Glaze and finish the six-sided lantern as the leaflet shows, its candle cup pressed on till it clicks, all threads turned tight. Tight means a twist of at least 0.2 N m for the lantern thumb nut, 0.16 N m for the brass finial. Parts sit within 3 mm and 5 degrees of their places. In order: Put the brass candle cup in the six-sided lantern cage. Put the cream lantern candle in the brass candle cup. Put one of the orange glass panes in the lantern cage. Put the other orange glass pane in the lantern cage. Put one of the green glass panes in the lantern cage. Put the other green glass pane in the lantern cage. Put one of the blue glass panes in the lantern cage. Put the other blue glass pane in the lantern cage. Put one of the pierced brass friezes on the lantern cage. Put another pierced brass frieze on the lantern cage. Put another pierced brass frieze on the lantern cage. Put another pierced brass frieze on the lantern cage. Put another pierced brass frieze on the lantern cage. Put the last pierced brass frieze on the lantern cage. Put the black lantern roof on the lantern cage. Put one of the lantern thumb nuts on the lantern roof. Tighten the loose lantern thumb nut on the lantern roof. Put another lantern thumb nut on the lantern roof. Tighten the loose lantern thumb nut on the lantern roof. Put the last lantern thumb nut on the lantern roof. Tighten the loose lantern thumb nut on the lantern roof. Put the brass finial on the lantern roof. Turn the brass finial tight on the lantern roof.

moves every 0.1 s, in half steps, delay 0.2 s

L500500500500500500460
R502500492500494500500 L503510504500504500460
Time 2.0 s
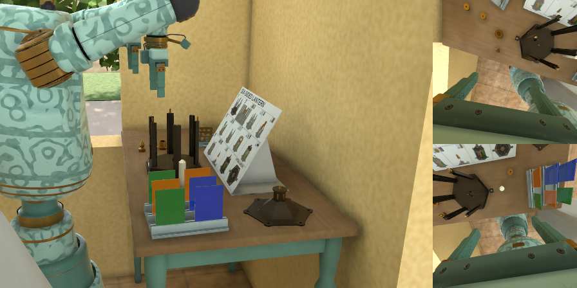C517 R460562582500600500530500405110e481497513 L428557663501600500531500405110e362521689

R506498479500486500500 L509530509500508500460
R516496459500472500500 L519556516500516500480
R526496437500456500500 L528584525500526500500
R531498422500446500500 L536602532500532500500
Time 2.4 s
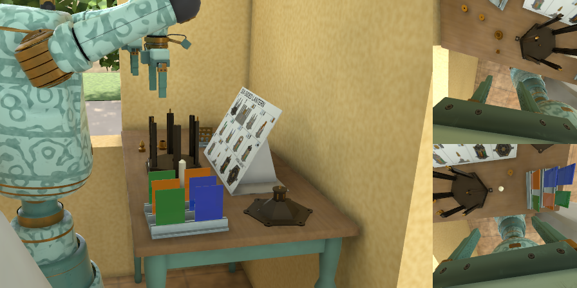C517 R461562579500600500537500407110e482497511 L429561665501600500527499404050e362521689

R534498416498440499500 L538610535501532498500
R534496416498440499500 L537614537501534498500
R532496420498444499500e504538417 L536614539501534498500
R526498437497454501500 L537614537501534498500
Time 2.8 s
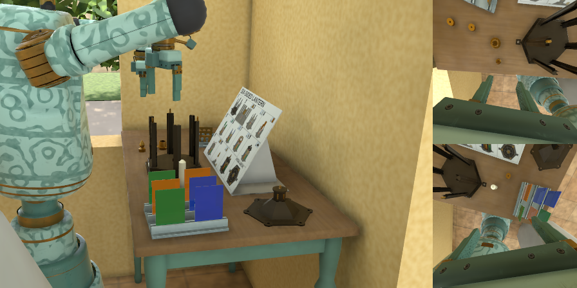C517 R468561562500600501570500429110e486503495 L437583672500600500505500400050e366523689

R518500455497468501500 L539616538501534498500
R510498476498482499500 L539612538500534496500
R503498490 L535606536500532496500
L528586528501526498500
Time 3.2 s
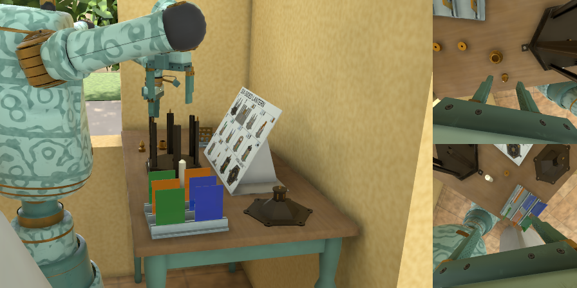C517 R473561550500600500588500453110e486509480 L445608680499600500480500402050e377526690

R498500499 L521562520501520498500
L512534511
L504512505501504498500
hold
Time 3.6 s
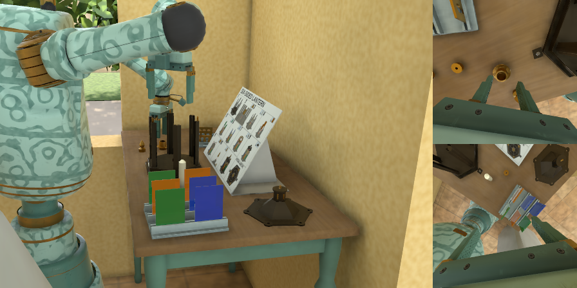C517 R473561550501600500589499454110e486510479 L451625686499600500463500407050e389531689

L500498500501500498500
hold
hold
L501508503
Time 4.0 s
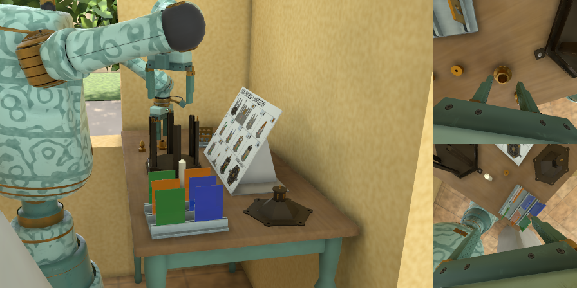C517 R473561550501600500589499454110e486510479 L451625686500600500463500407050e390532689

L503520508
L503532508
L501538503
L500530500
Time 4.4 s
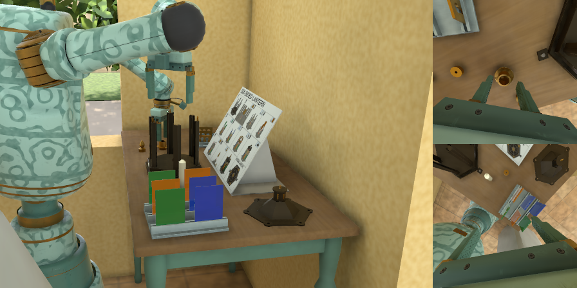C517 R473561550501600500589499454110e486510479 L452628687501600500463500407050e390533688

L498518499
hold
L500502500
L500500500500500500460
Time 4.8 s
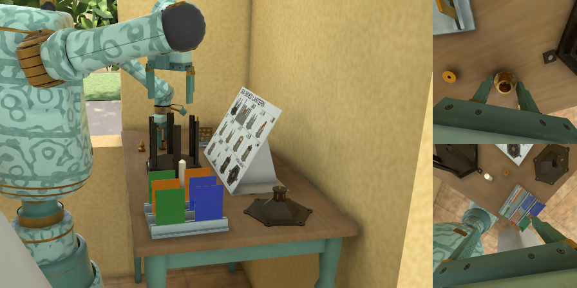C517 R473561550501600500589499454110e486510479 L452634687501600500463500407050e393536688

L500500500500500500460
L498498499500500500470
hold
L500498500
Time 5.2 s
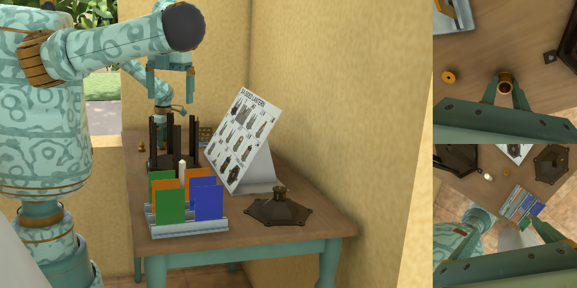C517 R473561550501600500589499454110e486510479 L452634687500600500463500407029e393536688

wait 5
L498498499
hold
hold
L498494499
L500478500
L500456500500498500500
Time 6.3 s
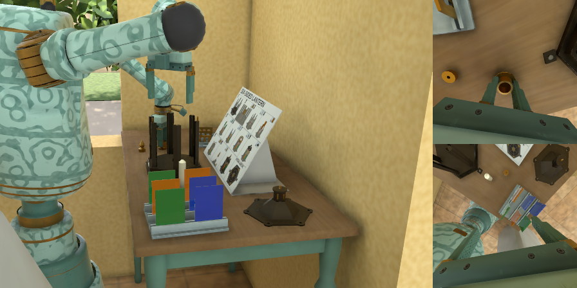C517 R473561550501600500589499454110e486510479 L452634687500600500463500407029e393536688

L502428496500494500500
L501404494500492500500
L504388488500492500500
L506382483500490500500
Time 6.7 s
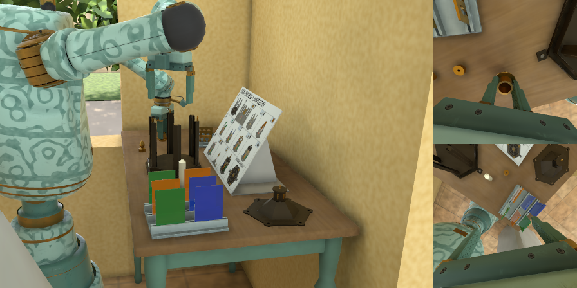C517 R473561550501600500589499454110e486510479 L452623687501600500465501406029e389533689

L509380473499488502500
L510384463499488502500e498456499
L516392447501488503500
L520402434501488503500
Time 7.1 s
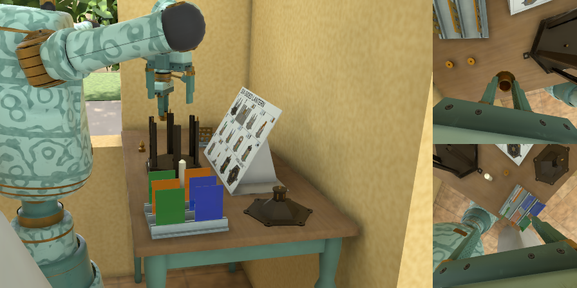C517 R473561550501600500589499454110e486510479 L453598682502600500473501404030e383525690

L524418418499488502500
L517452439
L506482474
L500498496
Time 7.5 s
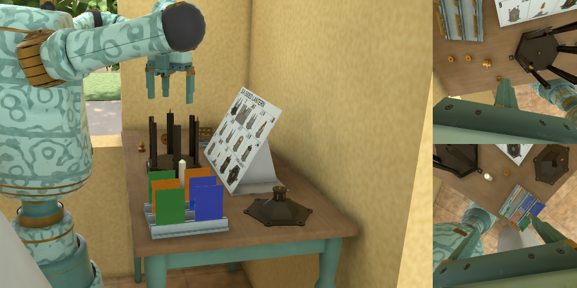C517 R473561550501600500589499454110e486510479 L457579668501600501481501402000e386516688

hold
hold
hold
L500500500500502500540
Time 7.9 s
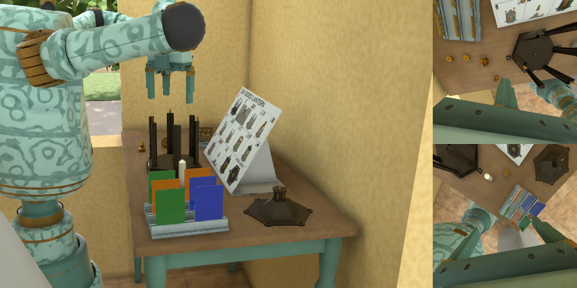C517 R473561550501600500589499454110e486510479 L457578667501600500481500402000e388514687

L499510506497510501540
L497522514494520499528
L498540526489536499500
L498554535485550499500
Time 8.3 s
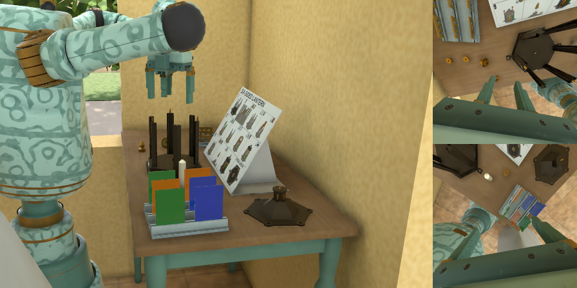C517 R473561550501600500589499454110e486510479 L457580668500600499476499403044e388515688

L497564541483556498500
L496566543482560495500
L496568543481562493500
L498568544480562490500
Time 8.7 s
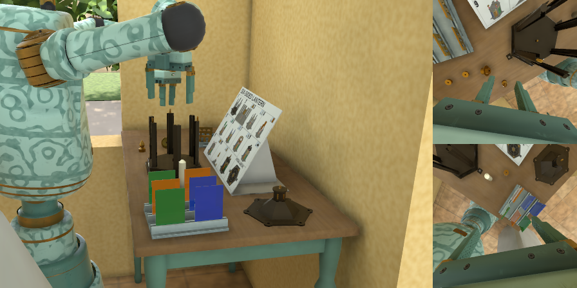C517 R473561550501600500589499454110e486510479 L457592675499599488443489418044e387522689

L498568544480562487500
L498568544480562486500
L498568544481560484500
L498568544480558481500
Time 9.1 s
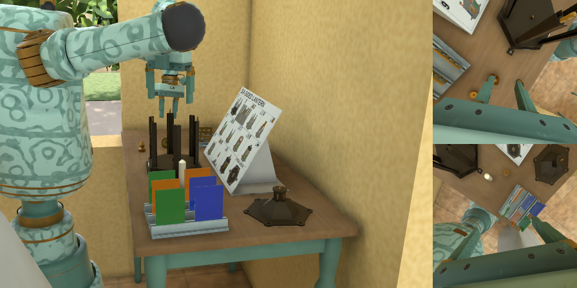C517 R473561550501600500589499454110e486510479 L457606685497597474412485454044e390530689

L499564542480556481500
L498558539482552482500
L499544529488538485500
L501528516492524489500
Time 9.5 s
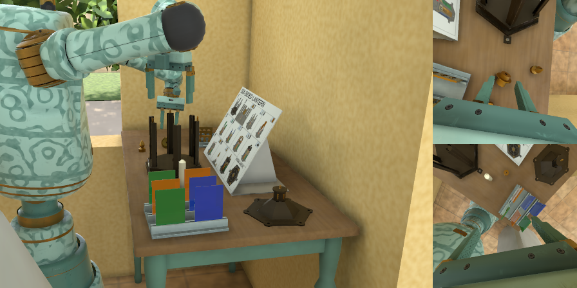C517 R473561550501600500589499454110e486510479 L457620694495593462400494496044e397540686

L501512507496512494500
L499504502
hold
hold
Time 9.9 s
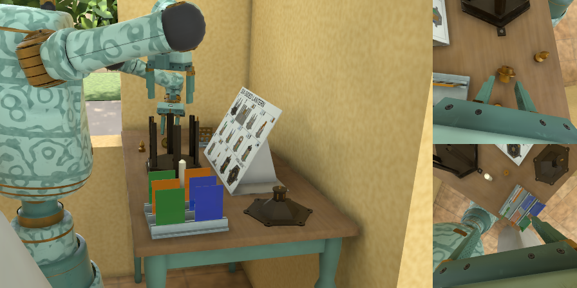C517 R473561550501600500589499454110e486510479 L457626697495591458401500512044e404548682

L500514496500506500500
L498532490500510500500e507526486
L497540485
L494536486
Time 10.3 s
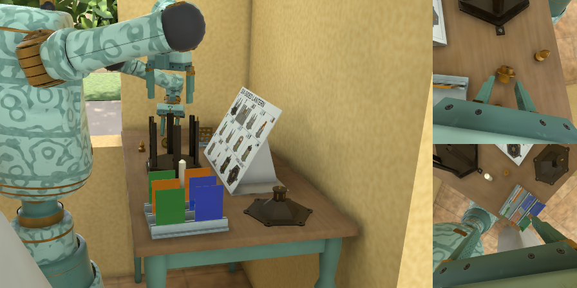C517 R473561550501600500589499454110e486510479 L456628697494591458401500515044e405549681

L497522489
L499512493
hold
hold
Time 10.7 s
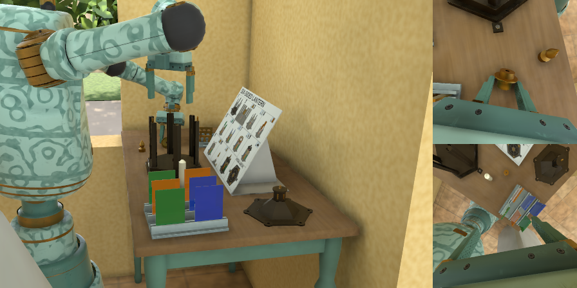C517 R473561550501600500589499454110e486510479 L456635694493591458401500517044e405554680

hold
L498500499500500500460
L498500499500500500460
L500498500500500500460
L500498500501500498490
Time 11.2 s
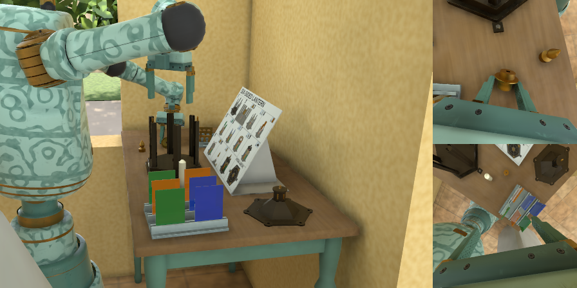C517 R473561550501600500589499454110e486510479 L456635694493591458401500517042e406554679

L500498500501500498490
L497498501500500500490
hold
hold
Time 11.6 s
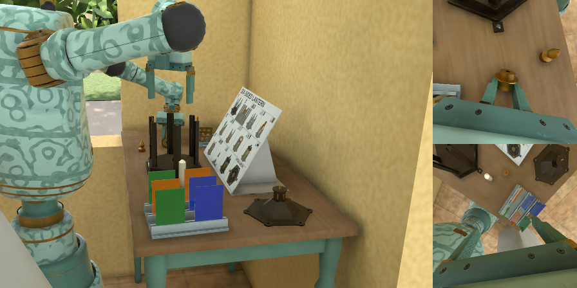C517 R473561550501600500589499454110e486510479 L456635694494591459401501516029e405554680

hold
hold
L501482498
L500462500503502499500
L497452505514506487500
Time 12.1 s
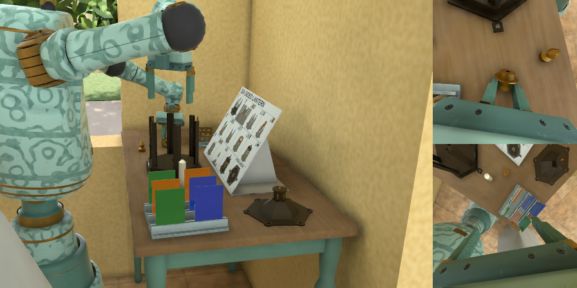C517 R473561550501600500589499454110e486510479 L456635694494591459401501517029e405554680

L492454507523510473500
L483468511533514461500
L475482514542518457500
L469492516547520457500
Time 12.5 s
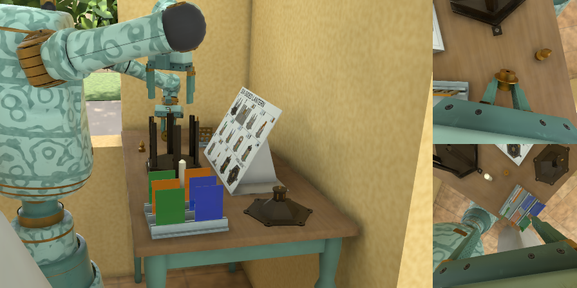C517 R473561550500600500589499454110e486510479 L455627695501595468403508521029e394546686

L467496517549520457500
L465500516549520462500
L464500513547518465500
L467502512542516470500
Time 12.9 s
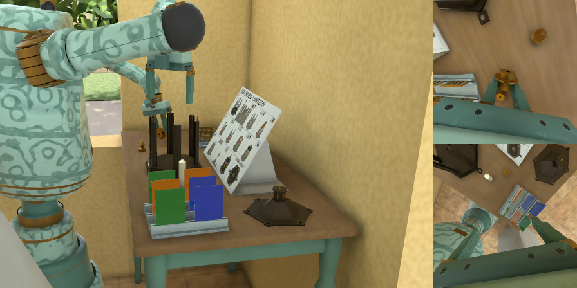C517 R473561550500600500589499454110e486510479 L449625699528596499412526540029e370539689

L469502513540514473500
L469502511539512477500
L467502512540510478500
L466502514542510479500
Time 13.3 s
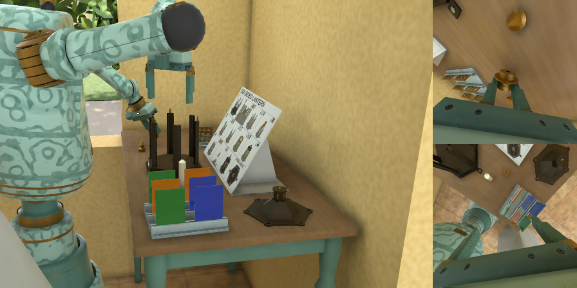C517 R473561550500600500589499454110e486510479 L442625702549584524424528558029e358535688

L467500512543510477500
L461500514548508475500
L457500514555508472500
L461500510551508474500
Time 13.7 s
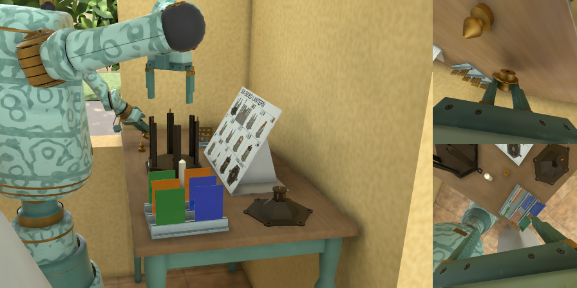C517 R473561550501600500589499454110e486510479 L435626704563566542432519571029e354535687

L469502509544506480500
L479508505529502488500
L489514503514500494500
L495512502
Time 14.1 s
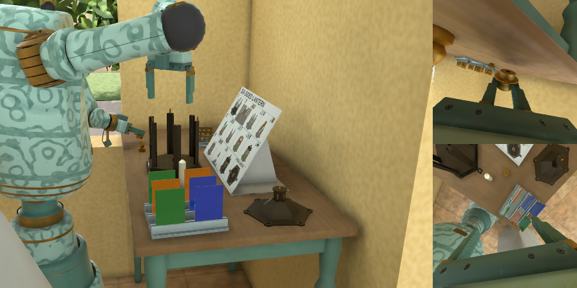C517 R473561550501600500589499454110e486510479 L426627707574536557438504579029e357541687

hold
hold
L500498500
hold
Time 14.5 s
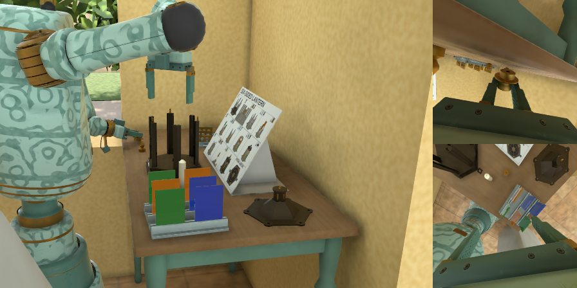C517 R473561550501600500589499454110e486510479 L425629707575530559438501579029e359545687

L500500500
L500502500
L500504500
L500504500
L498504499
L498504499
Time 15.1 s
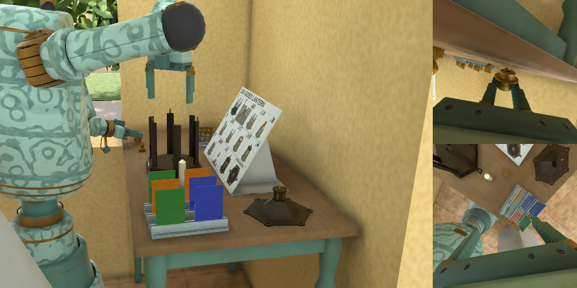C517 R473561550501600500589499454110e486510479 L425630707575530559438500579029e360546687

hold
L500504500
L500504500
L498504499
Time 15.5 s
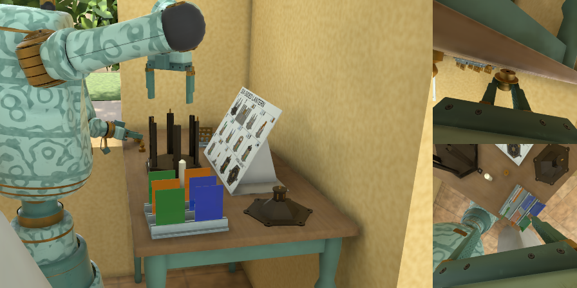C517 R473561550501600500589499454110e486510479 L425631707575530559438501579029e360547687

hold
L500498500
hold
hold
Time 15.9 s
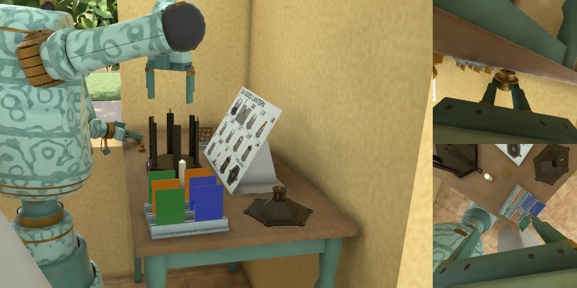C517 R473561550501600500589499454110e486510479 L425631707575530559438500579029e360547687

L498498499
hold
hold
L500500500500500500518
hold
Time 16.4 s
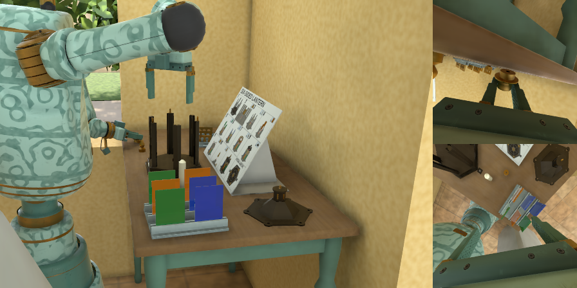C517 R473561550501600500589499454110e486510479 L425631707575530559438501579029e360547687

hold
hold
L498496499
L498478499
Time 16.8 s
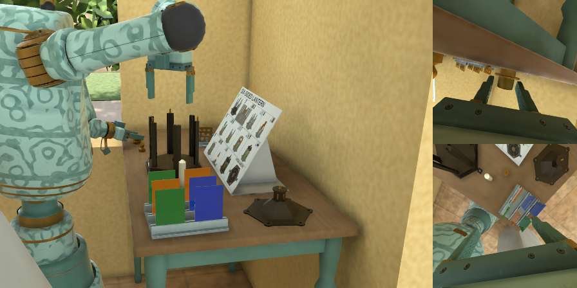C517 R473561550501600500589499454110e486510479 L425631707575530559438501579047e360547687

L500460500499500502503
L500456500490500515500
L498462499478500529500
L495476497467500544500
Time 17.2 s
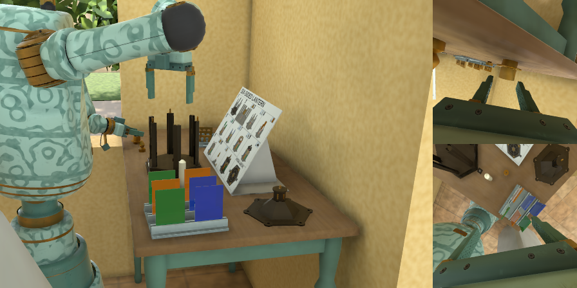C517 R473561550501600500589499454110e486510479 L425626707574533559438500578050e358543687

L494490495461500550500
L496496494463502546500
L496500494466502541500
L496502495469502538500
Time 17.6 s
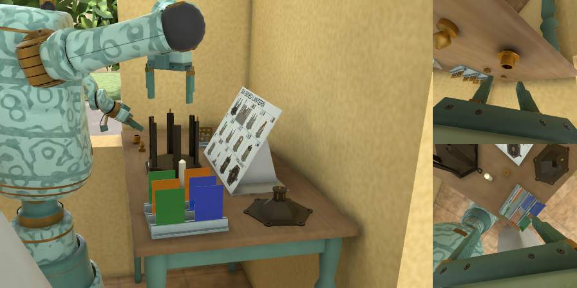C517 R473561550501600500589499454110e486510479 L424622707558566547437499578050e349529686

L496504495472500537500
L496506495472500537500
L496508495469500538500
L495510497467500544500
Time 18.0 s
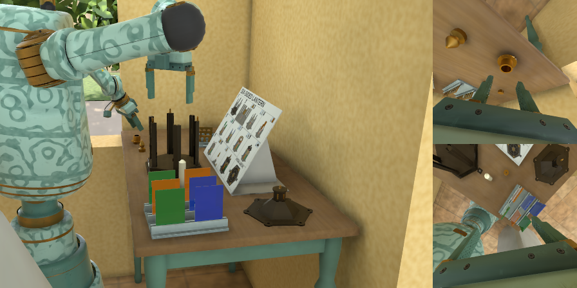C517 R473561550501600500589499454110e486510479 L423622706537588530438500578050e349525686

L494512495463500546500
L496510494469500538500
L498508495480502526500e532548503
L497504496491500513500
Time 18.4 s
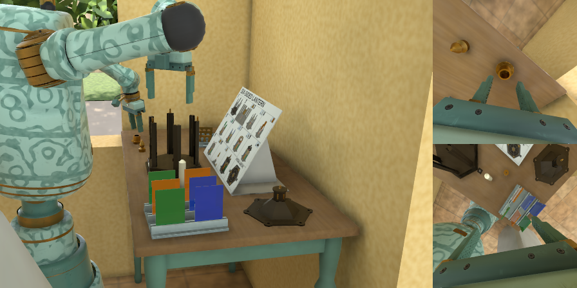C517 R473561550501600500589499454110e486510479 L423624706509599507438500578050e355532688

L494502499
L499498502499500502500
hold
L500500500500500500500
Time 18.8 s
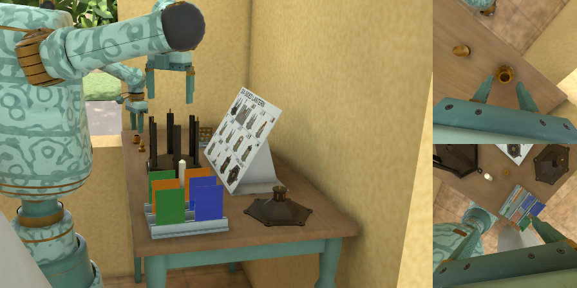C517 R473561550501600500589499454110e486509479 L423625705501600500438500578050e359538688

hold
L500498500
L500500500
L499514497
L496528494
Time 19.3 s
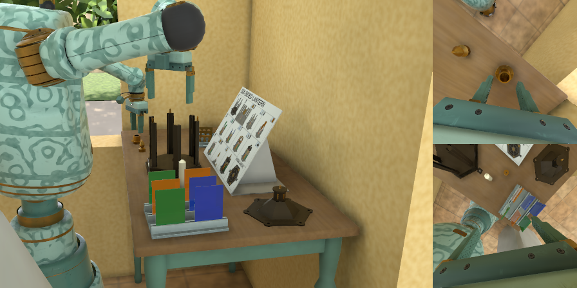C517 R473561550501600500589499454110e486509479 L423625705500600500438500579050e360538688

L496536495
L498534499
L500524500
L501512498
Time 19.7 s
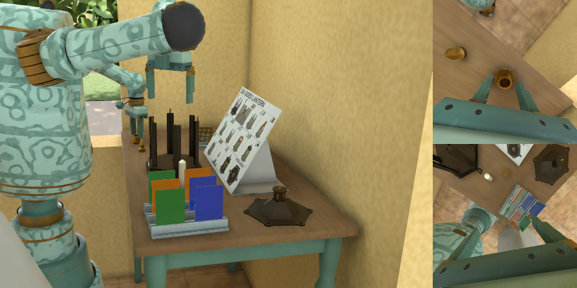C517 R473561550501600500589499454110e486509479 L422631705500600500438500579050e360541688

L500504500
hold
hold
L498498499500500500460
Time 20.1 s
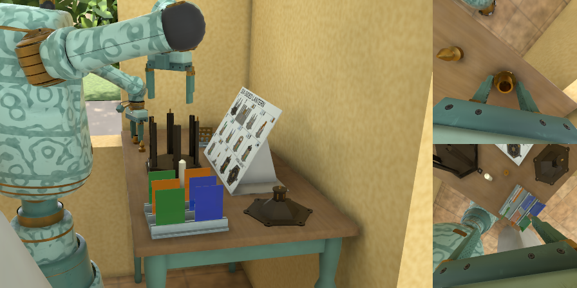C517 R473561550501600500589499454110e486509479 L422634705500600500438500579050e361543688

L498498499500500500460
L500500500500500500471
hold
hold
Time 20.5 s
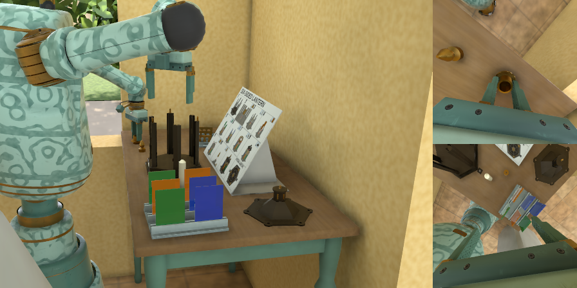C517 R473561550501600500589499454110e486509479 L422634705500600500438500579029e361543688

hold
L500478500
L500452500
L500418500
L499392497
L505378491500496500500
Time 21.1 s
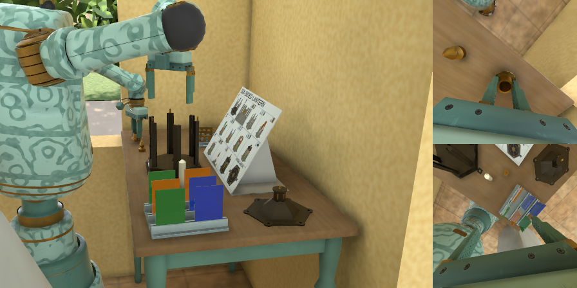C517 R473561550501600500589499454110e486509479 L422630705501600500438500579029e360540688

L513378480500490500500
L530396450499476502500
L548418423499462502500
L559440407500454500500
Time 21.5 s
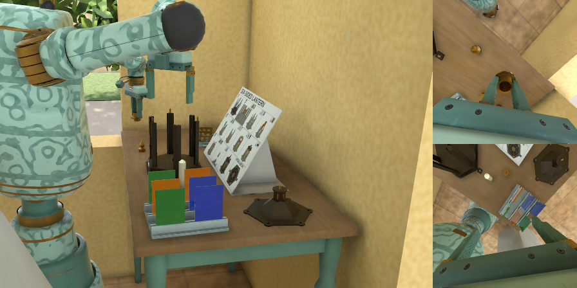C517 R473561550501600500589499454110e486509479 L424606703501600501435500576029e355528688

L565450399500448500500
L567454395498446499500
L568454393498448499500
L566456392500448500500
